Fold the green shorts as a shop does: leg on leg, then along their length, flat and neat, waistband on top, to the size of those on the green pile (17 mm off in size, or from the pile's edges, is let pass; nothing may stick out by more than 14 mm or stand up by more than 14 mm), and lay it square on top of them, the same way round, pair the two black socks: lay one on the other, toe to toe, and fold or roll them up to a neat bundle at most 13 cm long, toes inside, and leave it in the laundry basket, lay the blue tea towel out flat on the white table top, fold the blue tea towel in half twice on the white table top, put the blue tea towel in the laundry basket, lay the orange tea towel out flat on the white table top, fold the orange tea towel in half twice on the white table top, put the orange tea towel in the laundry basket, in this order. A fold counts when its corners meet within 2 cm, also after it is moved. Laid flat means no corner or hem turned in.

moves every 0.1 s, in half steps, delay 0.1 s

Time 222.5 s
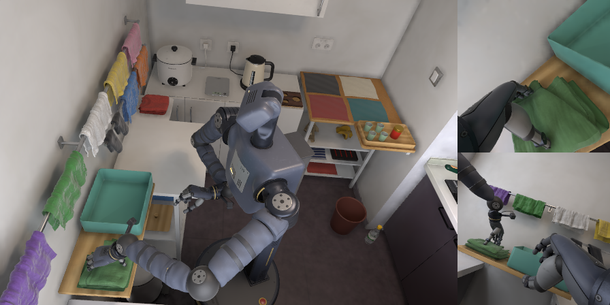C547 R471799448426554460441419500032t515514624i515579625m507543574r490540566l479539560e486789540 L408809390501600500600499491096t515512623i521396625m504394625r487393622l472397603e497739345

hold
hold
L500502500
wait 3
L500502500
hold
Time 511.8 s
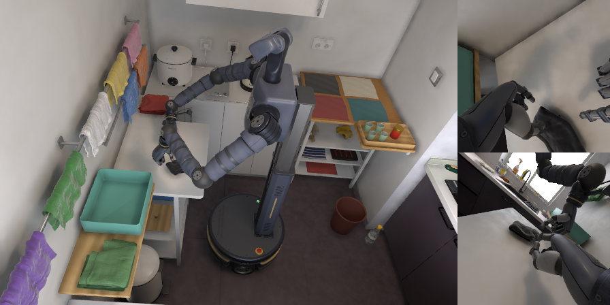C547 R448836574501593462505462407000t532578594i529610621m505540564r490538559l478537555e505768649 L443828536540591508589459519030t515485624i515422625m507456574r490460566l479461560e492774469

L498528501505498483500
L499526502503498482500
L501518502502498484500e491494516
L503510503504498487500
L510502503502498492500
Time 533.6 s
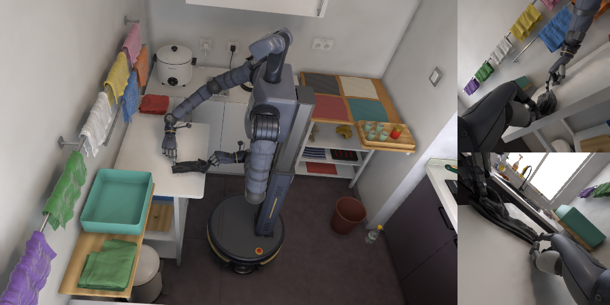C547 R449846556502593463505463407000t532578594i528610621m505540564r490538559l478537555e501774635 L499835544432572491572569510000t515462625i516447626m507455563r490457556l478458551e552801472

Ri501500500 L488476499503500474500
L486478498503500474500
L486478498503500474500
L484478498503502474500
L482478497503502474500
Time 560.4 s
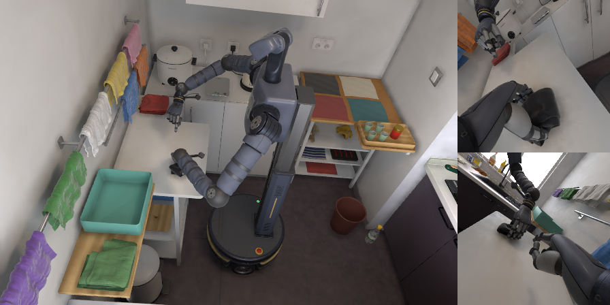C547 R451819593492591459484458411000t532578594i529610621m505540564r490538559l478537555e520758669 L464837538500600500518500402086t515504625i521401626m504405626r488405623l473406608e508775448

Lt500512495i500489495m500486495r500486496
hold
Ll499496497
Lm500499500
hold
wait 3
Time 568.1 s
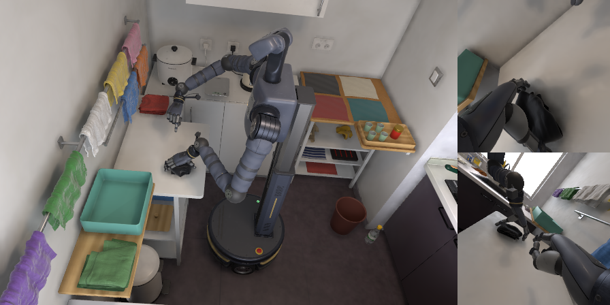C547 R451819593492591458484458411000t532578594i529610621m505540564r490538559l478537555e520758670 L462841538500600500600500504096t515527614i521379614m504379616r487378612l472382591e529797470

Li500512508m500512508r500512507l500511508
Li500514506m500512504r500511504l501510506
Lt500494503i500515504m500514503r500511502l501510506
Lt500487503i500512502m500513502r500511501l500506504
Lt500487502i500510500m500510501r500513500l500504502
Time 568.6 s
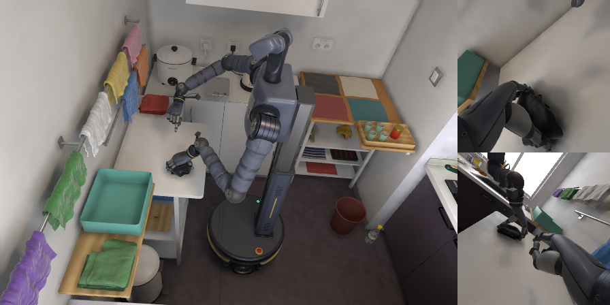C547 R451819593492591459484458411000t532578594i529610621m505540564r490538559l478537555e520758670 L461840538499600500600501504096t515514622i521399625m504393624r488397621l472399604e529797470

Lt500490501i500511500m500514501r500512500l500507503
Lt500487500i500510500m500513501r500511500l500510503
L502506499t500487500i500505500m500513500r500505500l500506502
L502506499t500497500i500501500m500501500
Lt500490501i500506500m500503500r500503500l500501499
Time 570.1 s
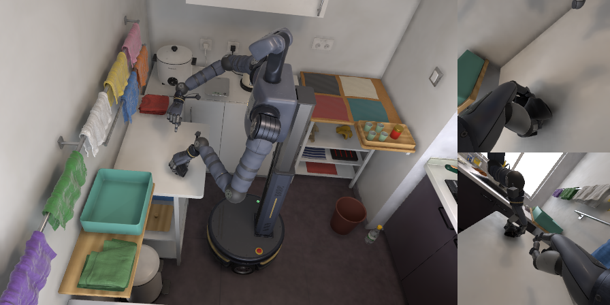C547 R451819593492591458484458411000t532578594i529610621m505540564r490538559l478537555e520758670 L462840538499600500600501504032t516475623i521432625m504423625r488430622l472428609e529797470

Ll500502500
Li500501501
L502504499t499502501
hold
Ll500501500
L500504500m500501500r500502500l500502500
Lt500499500
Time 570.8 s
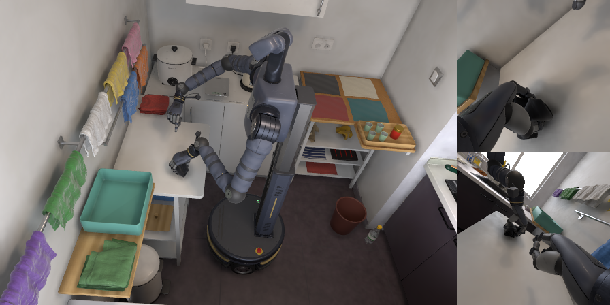C547 R451819593492591459484458411000t532578594i529610621m505540564r490538559l478537555e520758670 L462840538499600500600501504034t515478624i521433626m504426625r488434622l472432609e529797469

Li500501500
L502502499
hold
hold
hold
Lm500501501
L500504500
Lm500501500
Li500502500r500502500l500501500
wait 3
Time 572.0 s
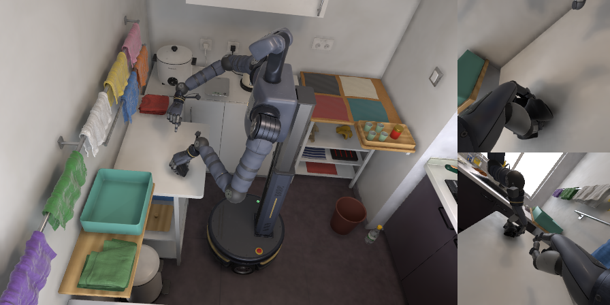C547 R451819593492591459484458411000t532578594i529610621m505540564r490538559l478537555e520758670 L462840538499600500600501504033t515478624i521434626m504428625r487436622l472434609e529797470

Lt500498500m500501500
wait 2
Ll501501500
Lt500494499i500504499m500502500
L502502499t500488498i500507498m500503499
Lt501483496i500510497m500505499r500501499
L500500500t501484496i500509498m500505499r500502499l500501500
L498500499r500503500l500502500
Lt500491498i500506499m500503500r500503500l500503500
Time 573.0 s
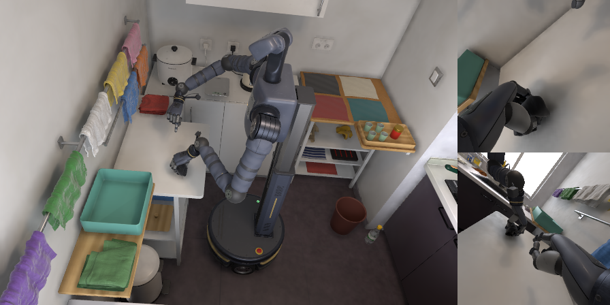C547 R451819593492591458484458411000t532578594i529610621m505540564r490538559l478537555e520758670 L462840538500600500600500504014t516466622i521441624m504433624r487437622l473436609e529797469

L500502500t500491498i500507498m500503500r500503500
Li500508498m500504500r500503500l500502500
Lt501490497i499508498m500504499r500504500l500503500
Li499509498
Lt501489497i499509497m500503499l500502500
L500502500m500503499r500503499
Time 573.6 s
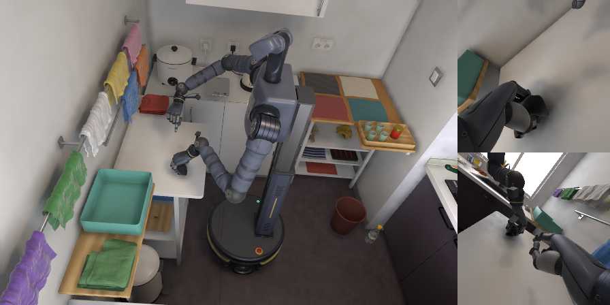C547 R451819593492591459484458411000t532578594i529610621m505540564r490538559l478537555e520758670 L462840538499600500600501504011t516465623i521442625m504436624r487441622l472441609e529797470

Lt501488496i500509497m500503499l500501500
Lm500503499l500501500
Ll500501500
hold
Li499510497
Lm501503499
Lt501488496r501502500l500501500
Lm500504499r501503500
Lt501487496
hold
L500500500
L500496500
L501494498i499510496
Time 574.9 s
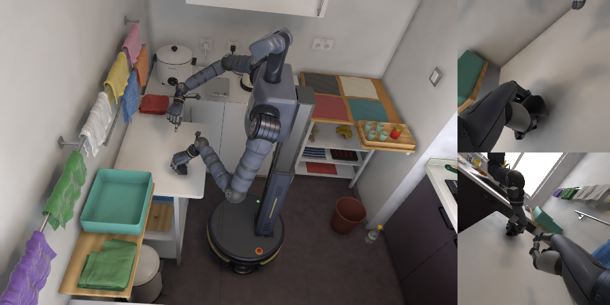C547 R451819593492591459484458411000t532578594i529610621m505540564r490538559l478537555e520758670 L462840538500600500600500504010t516465623i521442626m504438624r488444623l472443609e529797470

L501488498l500501500
L501484498
L501480498
L499480498
L498480499
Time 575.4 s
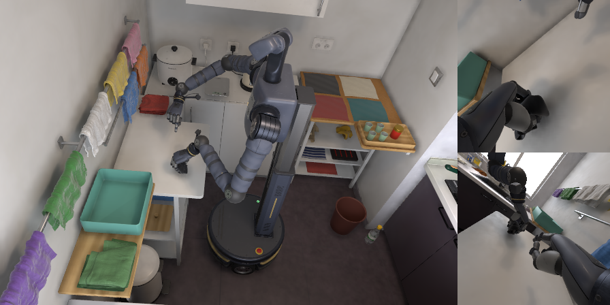C547 R451819593492591458484458411000t532578594i529610621m505540564r490538559l478537555e520758670 L462836537500600500600500504010t516465623i521443625m504438624r488444623l472444609e529797469

L498480499
L500480500
L501482498
L501486498
L499490498
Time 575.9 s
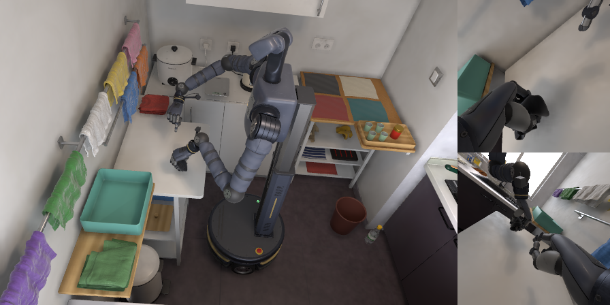C547 R451819593492591458484458411000t532578594i529610621m505540564r490538559l478537555e520758670 L462831537500600500600500504010t516465623i521443625m504438624r488444623l472444609e528797469

hold
L500498500
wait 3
L500498500
L501484498
L499466498501502498500
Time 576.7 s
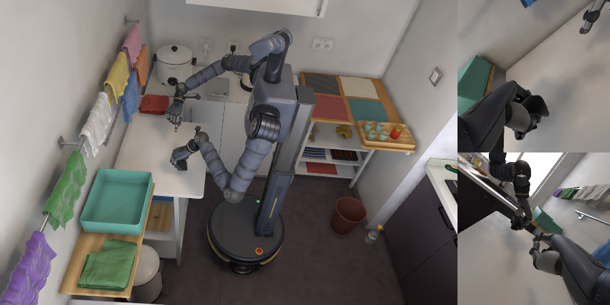C547 R451819593492591459484458411000t532578594i529610621m505540564r490538559l478537555e520758670 L461830537500600500600500504010t516465623i521443625m504438624r488444623l472444609e527797469

L498446493
L495432488498502499500e472488494
L492426485e467484493
L489426480500502500500e467484493
L488432476
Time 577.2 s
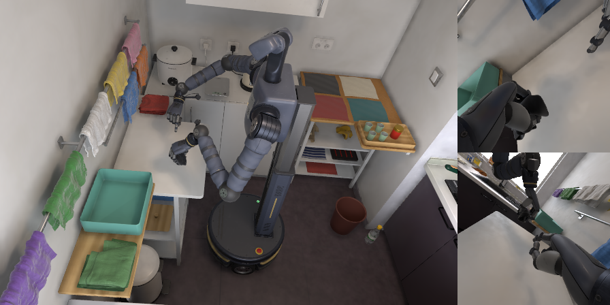C547 R451819593492591459484458411000t532578594i529610621m505540564r490538559l478537555e520758669 L460815535500600500600500502010t516465623i521443625m504438624r488444623l472444609e522794468

L488438474500504500500
L487446472
L484450469
L479454463500502500500
L475458456
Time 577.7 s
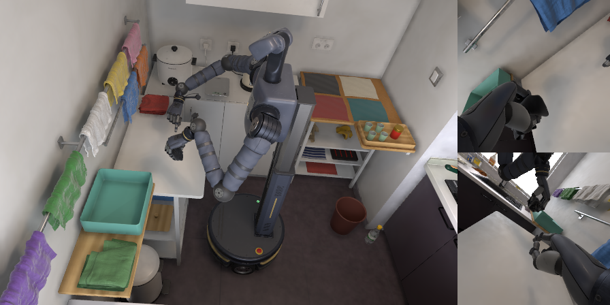C547 R451819593492591458484458411000t532578594i529610621m505540564r490538559l478537555e520758670 L457799528500600500600500500010t516465623i521443625m504438624r488444623l472444609e515790465

L469460448498502499500
L466462441
L464466436500502500500
L462468436
L460474433500502500500
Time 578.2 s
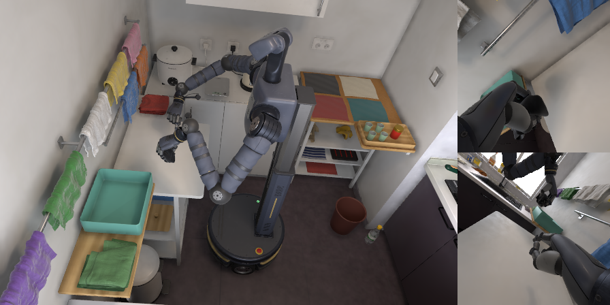C547 R451819593492591458484458411000t532578594i529610621m505540564r490538559l478537555e520758670 L449789513500600500600500498010t516465623i521443625m504438624r488444622l472444609e512784457

L460480433
L460488435500502500500
L459494437
L459498437500502500500
L459498437
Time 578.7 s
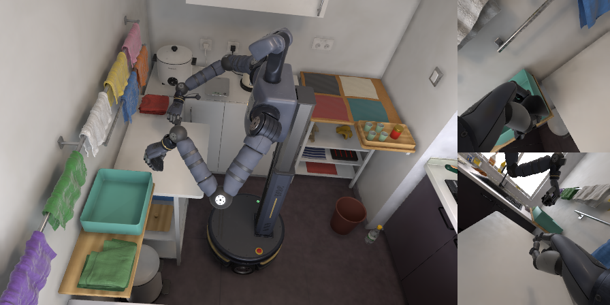C547 R451819593492591458484458411000t532578594i529610621m505540564r490538559l478537555e520758670 L438784496501600500600499496010t516465623i521443625m504438624r488444622l472444609e512778448

L458500434499502502500
L455500431499504502500
L455502431
L453502431500502500500
L455502431500502500500
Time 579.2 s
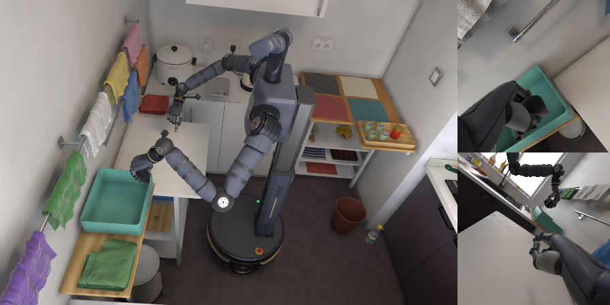C547 R451819593492591459484458411000t532578594i529610621m505540564r490538559l478537555e520758670 L427784478501600500600499494010t516465623i521442625m504438624r488444622l472444609e513773442

L456502434
L457502438499502502500
L458502441499504502500
L461502446
L464504451500502500500
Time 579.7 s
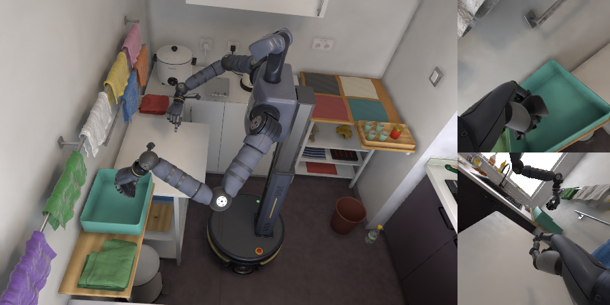C547 R451819593492591459484458411000t532578594i529610621m505540564r490538559l478537555e520758670 L415785460501600500600499491010t517465623i521442625m504438624r488444622l472444609e509768439

L469508456
L471516461499502502500
L474540466
L477562471
L485574479
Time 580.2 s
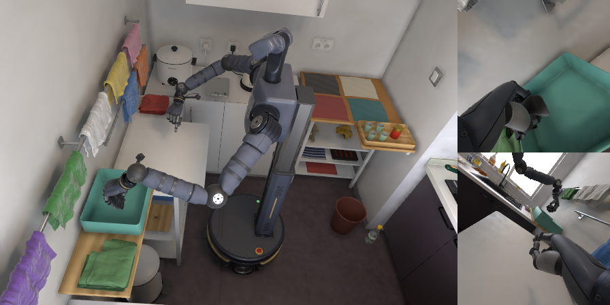C547 R451819593492591459484458411000t532578594i529610621m505540564r490538559l478537555e520758670 L406790449500600500599500489009t517465623i521442625m504438624r488444622l472444609e505765440

L491576487
L497572497
L500566500
L502552501
L502538501
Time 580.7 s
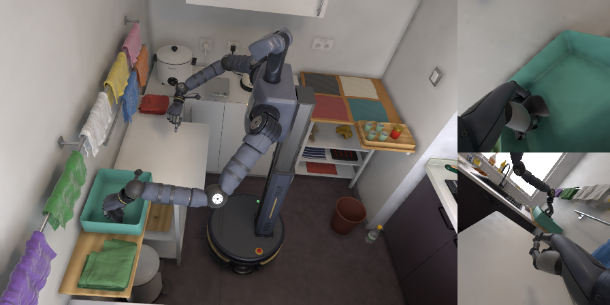C547 R451819593492591459484458411000t532578594i529610621m505540564r490538559l478537555e520758670 L404809445500600500599500489009t517465623i521442625m504438624r488444622l472444609e506770444

L500520500
L500506500
hold
hold
hold
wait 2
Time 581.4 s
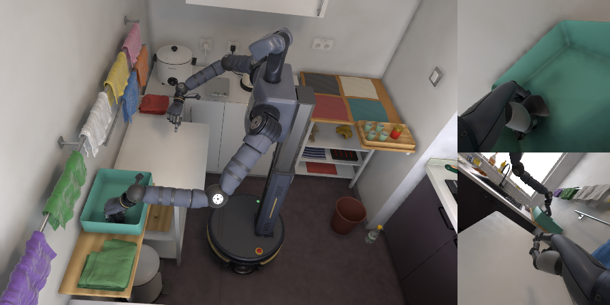C547 R451819593492591459484458411000t532578594i529610621m505540564r490538559l478537555e520758670 L404814445500600500599500489009t517465623i521442625m504438624r488444622l472444609e507771445

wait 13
L500504500501500498500
L500506500
L500508500
L502508501
hold
hold
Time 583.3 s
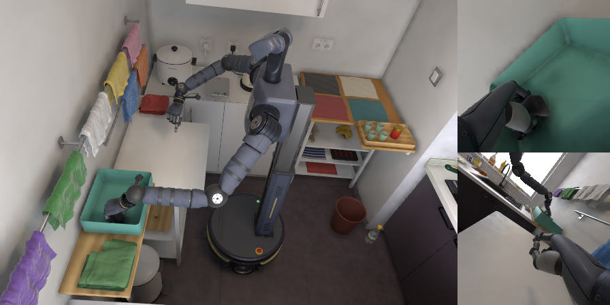C547 R451819593492591459484458411000t532578594i529610621m505540564r490538559l478537555e520758670 L404815445501600500599499489009t517465623i521442625m504438624r488444622l472444609e506772445

L500500500
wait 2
Lt500488496i499509497m500502499r500500499l500499500
L500500500501500502500t499506501i500491501m500487502r499484502l498488502
L500502500t498537501i501462500m500468502r499461501l497462497
Lt498554496i500449495m500451496r500451496l500452490
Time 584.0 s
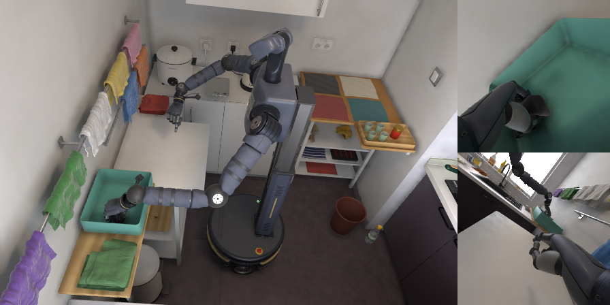C547 R451819593492591459484458411000t532578594i529610621m505540564r490538559l478537555e520758670 L404816446500600501599500489019t516468624i521438626m503431626r487434624l470436611e507772445

Lt500545494i500455493r501458492l500463488
L498502499t500522494i499471490l501481490
Lt502509496i500490496m501493497l502491494
Li500498499
Li500502501
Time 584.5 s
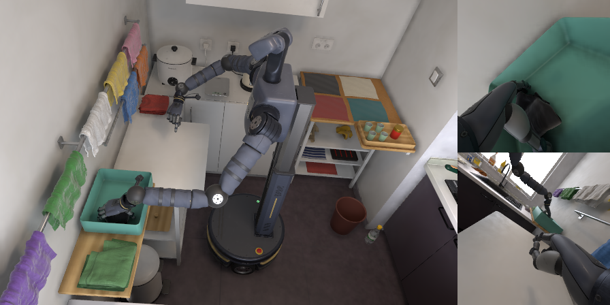C547 R451819593492591459484458411000t532578594i529610621m505540564r490538559l478537555e520758670 L404816445500600501599500489096t516520619i521383618m504386621r487385617l471388597e507772445

hold
Lt498500500i500501500
hold
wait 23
L500492500
L500484500
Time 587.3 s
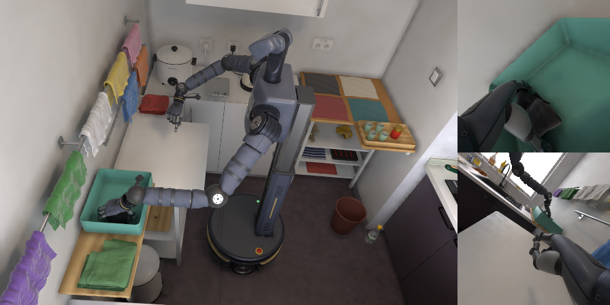C547 R451819593492591459484458411000t532578594i529610621m505540564r490538559l478537555e520758670 L404816446500600500599500489096t515521618i521385619m504385620r488384617l472388597e507772445

L500474500
L502470501
L502464501498498499500
L502464499
L500464500
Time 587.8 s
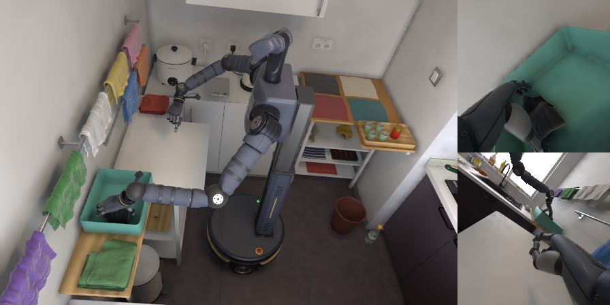C547 R451819593492591459484458411000t532578594i529610621m505540564r490538559l478537555e520758670 L404809446500600500599500490096t515521618i521385619m504385620r488384617l472388597e507770444

L501464498501500498500
L503462497
L506464493499500496500
L508466492
L509464490499502496500
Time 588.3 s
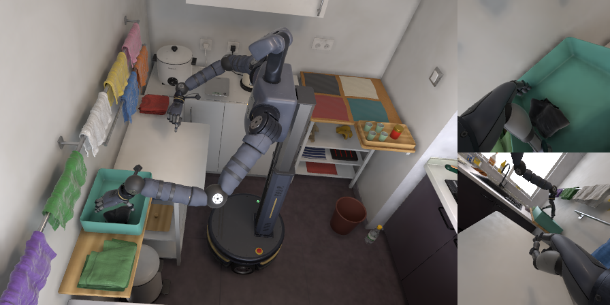C547 R451819593492591459484458411000t532578594i529610621m505540564r490538559l478537555e520758670 L405800445502600499600498490096t515521618i521385619m504385620r488384617l472388597e505767442

L511466489
L512470487501500496500
L511476491
L506482493501500498500
L503490497
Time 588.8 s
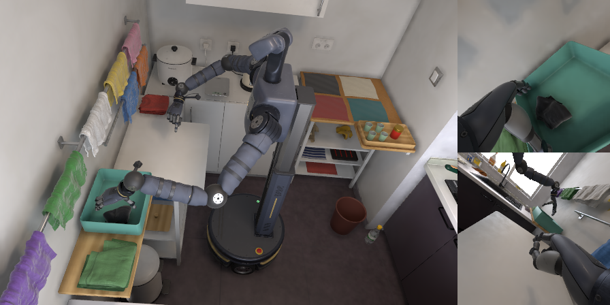C547 R451819593492591459484458411000t532578594i529610621m505540564r490538559l478537555e520758670 L408791442505600500599495490096t515521618i521385619m504385620r488384617l472388597e505764439

hold
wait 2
Li500501501m500501500
Lt500498501i498503502m499517502r500507502l500501500
Lt500495503i496506503m500551490r500541500l501521509
Lt500493504i495508504m501562469r501566479l504556502
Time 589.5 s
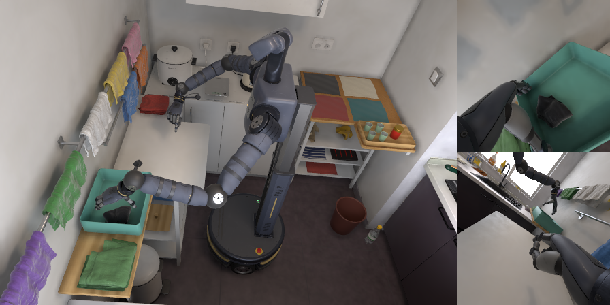C547 R451819593492591459484458411000t532578594i529610621m505540564r490538559l478537555e520758670 L408790442505600499599495490096t515521618i520386620m504390621r488386617l472389598e505763439

Lt500492504m502547456r502561453l507568474
Lt500495502i498504502m502521466r502532452l505546455
Ll503516465
Lm500502494l500501483
Lm500501498
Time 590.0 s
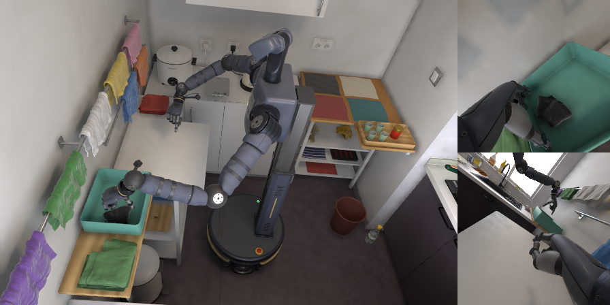C547 R451819593492591459484458411000t532578594i529610621m505540564r490538559l478537555e520758670 L408790442505600499599495490073t515512623i515394624m506455578r489459572l479462570e505763439

Rt500498502i499500500 Lr501500499l500499497
Rt499485515i495499501m500501502
Rt494453531i491497502m501502505r500500501 Ll501500499
Rt488427528i489496503m501502507r500501503l500500501
Rt486430513m501501506r500502506l500501504
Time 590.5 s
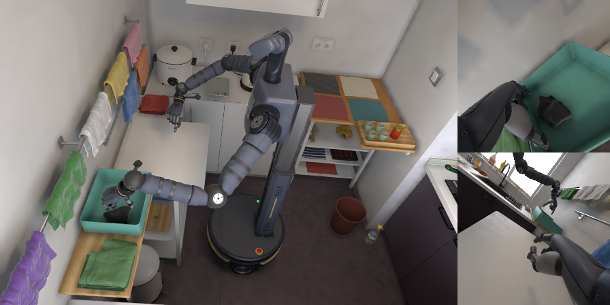C547 R451819593492591459484458411000t532570604i526610622m505540565r490538559l478537555e520758670 L408790442505600499599495490072t515512623i515394624m506457575r490460567l478461560e505763439

Rt488453499i495498501m500502505
Rt493477495r500502504l501502503
hold
Rm500501501
hold
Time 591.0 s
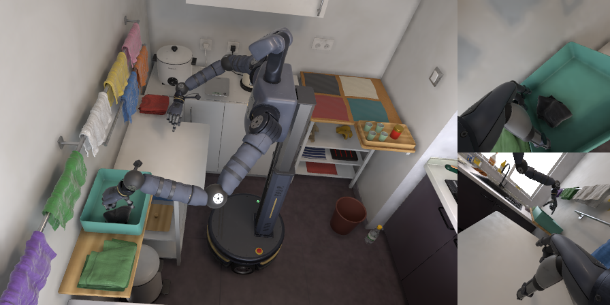C547 R451819593492591459484458411070t516490624i515606624m506543573r490540565l479539559e520758670 L408790442505600499599495490072t515512623i515394624m506457575r490460567l479461560e505763439

hold
R499498504500502500500t500512502i500494502 L512496516499502502500t500488502i500506502
R497496510498504499500t500517502i500488502 L524492534500506506500t500482502i500511502
R498494516498506501500t500515501i500488501 L535486553503510511500t500484501i500512501
R497492520498506501500t500510500i500489500 L545482569505512514500t500489500i500511500
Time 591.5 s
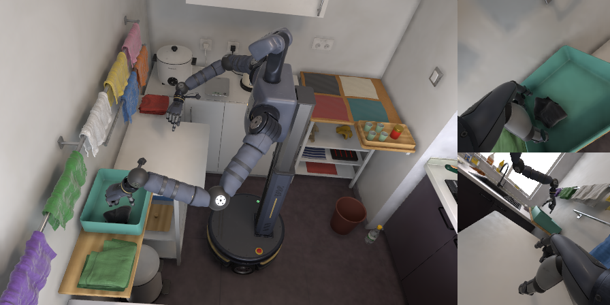C547 R450818594492590458483457411054t515501625i515596626m506544574r490540566l479539559e521758670 L411789446502600499599498487054t515499625i515403626m506457575r491460567l479461560e508765438

R494488523496508501500t500510500i500490500 L551482578506514514500t500489500i500510500
R494490523496508501500t500513500i500488500 L552482583506514514500t500486500i500511500
R494492523498508501500t500512500i500489500 L550482580505514514500t500488500i500511500e542518489
R492490523498508501500t500509500i500489500 L549482578504516516500t500497500i500511500
R492488523496508501500t500500499i500497500 L546484575506516516500t500499500i500505500
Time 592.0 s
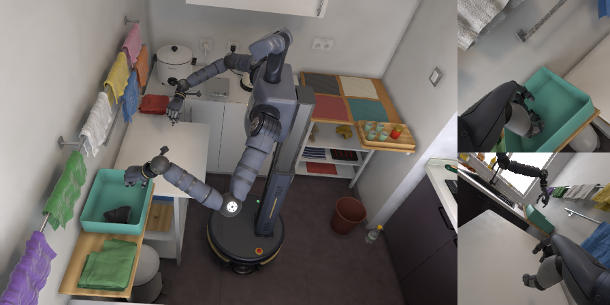C547 R449816600487589456477454414029t515518625i515579626m506544574r490540566l479539559e524757672 L423784468488599504596513475027t515481625i515421626m506457575r490460567l479461560e520771435

R494490521496508501500t501509498i501489498m500500498r500500498l500500499 L540486573506516514500t500498500i500506500
R494492521498510501500t500500499i500497500m500499500r499500500l500499500 L535490568506516514500t500499499r500500499
R492490523498510499500t501509498i501489498m500500499r500500499l500500499 L528490564506514516500t501493498i501510498m500500498r500500498l500499498
R490490522496508499500t499498501i499502501m500500501r500500501l500500501 L523494558506514516500t500499500i500501500m500499500r499500500l500499500
R490490520496510501500t500504500i500495499m500500499r500500499l500500499 L517496552506514514500m500500501
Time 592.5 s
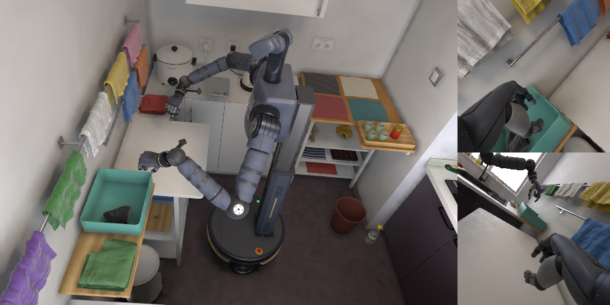C547 R446813606484588455470452418016t516525623i516568624m506544573r490540565l479539559e527755674 L432781486474596511588528463018t515477623i516431625m506457573r490460565l479461559e528776436

R492492521492516498500t499496501i499505501m500500501r500500501l500500501 L510500548510504509500m500500501r500500501l500500501
R494492523488520492500 L505500543514494502500
R492492523484524489500 L501500540517486498500
R491492525483528487500 L500500537517484498500
R493492525483528487500 L501504535518482497500
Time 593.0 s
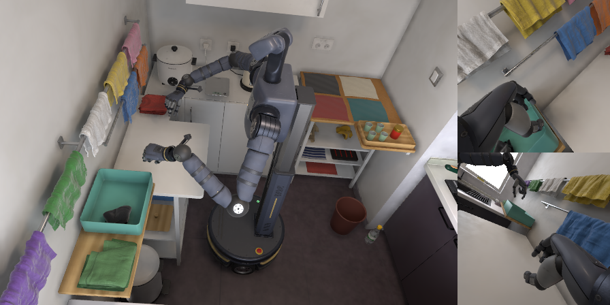C547 R444810611480584449454446430021t515522624i515572626m506544574r490540566l478539560e531755676 L434780499469593521588537469022t515479624i515428626m506457574r490460566l479461560e529783442

R493492525482528489500 L499502533518482497500
R494492523482528489500 L498502531518482497500
R496494524485528488500 L498504529518484497500
R495492526485528488500 L498504529518484497500
R493492525482528489500 L497502526519482497500
